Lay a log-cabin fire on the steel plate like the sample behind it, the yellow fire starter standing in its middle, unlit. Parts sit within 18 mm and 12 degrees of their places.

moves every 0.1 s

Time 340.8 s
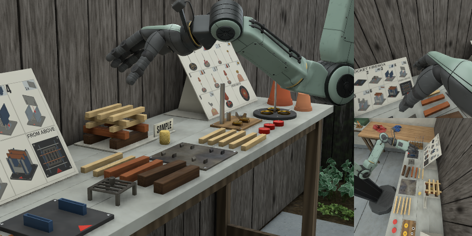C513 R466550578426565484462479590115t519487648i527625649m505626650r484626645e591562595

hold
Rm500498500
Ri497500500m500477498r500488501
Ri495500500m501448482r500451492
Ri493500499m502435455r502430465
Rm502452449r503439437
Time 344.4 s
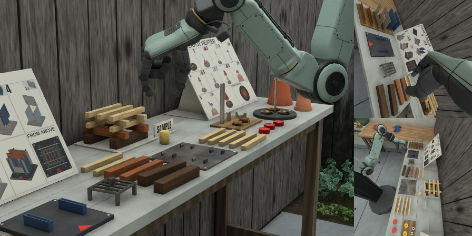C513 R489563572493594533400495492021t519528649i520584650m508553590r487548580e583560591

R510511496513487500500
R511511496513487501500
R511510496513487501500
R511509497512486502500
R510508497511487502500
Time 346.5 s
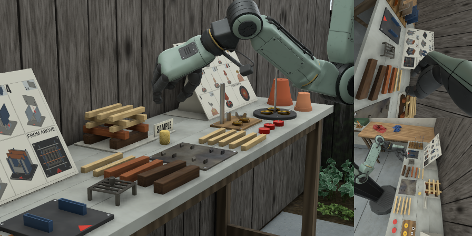C513 R493570589479577561406500467021t519528649i520584650m508553590r487548580e599564603

B510500450
R500500501 B511499445
B511499441
B512499439
B512499437
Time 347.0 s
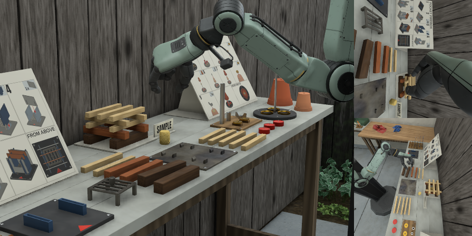C513 R492570622492577564401500488021t519528649i520584650m508553590r487548580e599564613

B513499435
B513499433
B513499432
B513499432
B514499433
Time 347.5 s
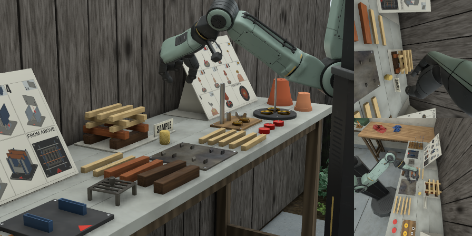C513 R500570660509577564401500514021t519528649i520584650m508553590r487548580e601564623

B513499434
B512499436
B512499439
B512499443
B511499446
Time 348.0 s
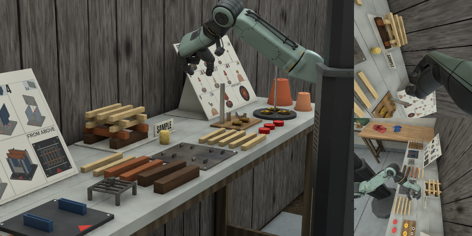C513 R517570692524577560407500537021t519528649i520584650m508553590r487548580e606564633

B510499450
B509499454
B507499459
B506499465
B506499471
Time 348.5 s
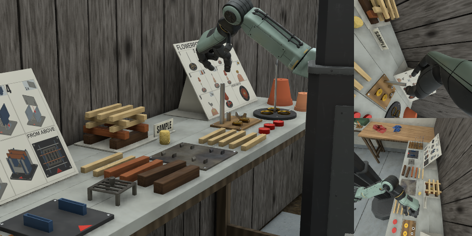C513 R533570712534577555415500552021t519528649i520584650m508553590r487548580e611564638

B505500477
R499500500 B503500483
B502500489
hold
B497500499
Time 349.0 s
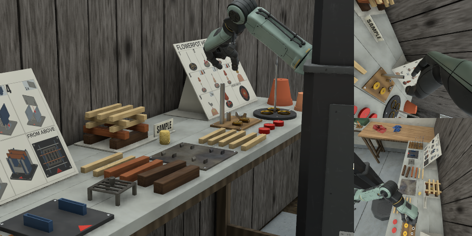C513 R539570718537577553418500557021t519528649i520584650m508553590r487548580e612563640

B490500500
B484500500
R499499497 B478500499
B472500498
B466500498
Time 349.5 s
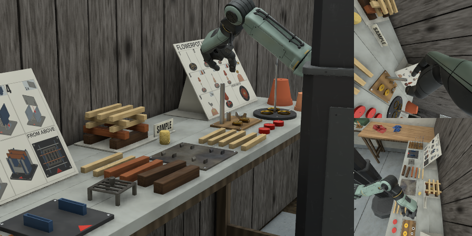C513 R535570709537577553418500557021t519528649i520584650m508553590r487548580e609563631

B461500498
B456500499
B451500499
B447500499
B444500500
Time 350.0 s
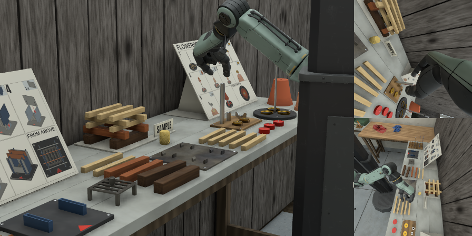C513 R528570685537577553418500557021t519528649i520584650m508553590r487548580e602563607

B441500500
B439500500
B438500500
B436500500
B436500500
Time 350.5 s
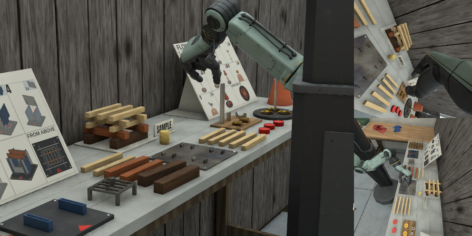C513 R518569652537577553418500557021t519528649i520584650m508553590r487548580e592563575

B436500500
B437500501
B439500501
B442500500
B445500500
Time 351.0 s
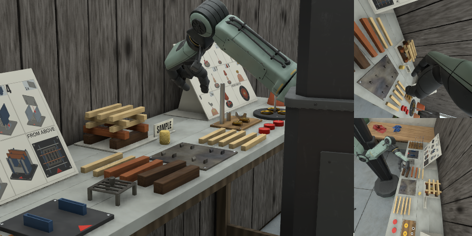C513 R508569619537576553418500557021t519528649i520584650m508553590r487548580e582563542

B448500500
B452500500
B456500500
B462500500
B467500500
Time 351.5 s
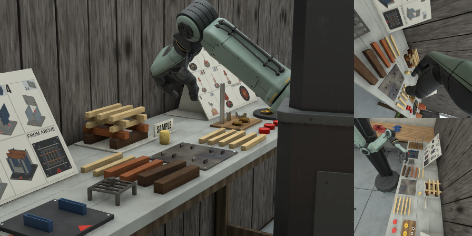C513 R500569594537576553418500557021t519528649i520584650m508553590r487548580e574563517

B473500500
B479500500
B485500500
B492500501
hold
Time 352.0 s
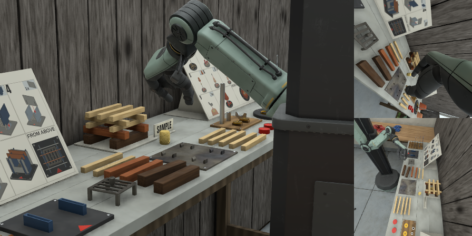C513 R497569584537576553418500557021t519528649i520584650m508553590r487548580e571563507

hold
R500506502 B500500500
R500512501
R500518500
R499521500500501501500
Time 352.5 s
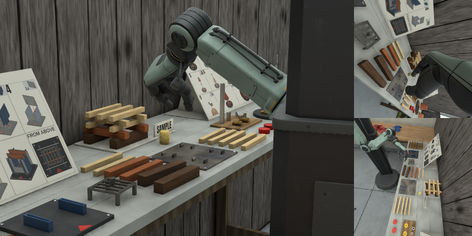C513 R497574585537577553418501557021t519528649i520584650m508553590r487548580e573564506

R500517501
R500511501
hold
hold
hold
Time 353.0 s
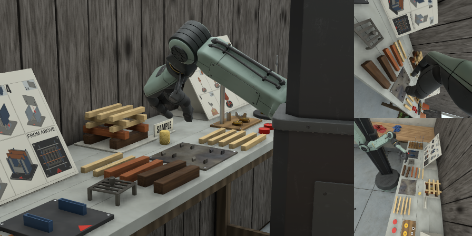C513 R497580586537577552418500558021t519528649i520584650m508553590r487548580e575564506

R500500500
R500501501
R500505500e500504500
R500511500e500511500
R500518500e500518500
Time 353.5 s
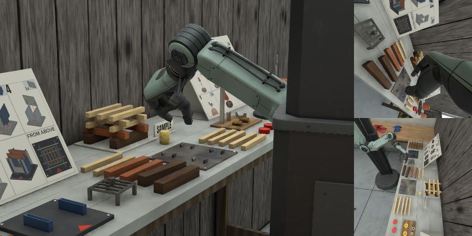C513 R497582585537577552418500558021t519528649i520584650m508553590r487548580e575566506

R500524500e501521499
R500525500e502521499
R500521500e501520500
R500520500e500520500
R500519500e500520500
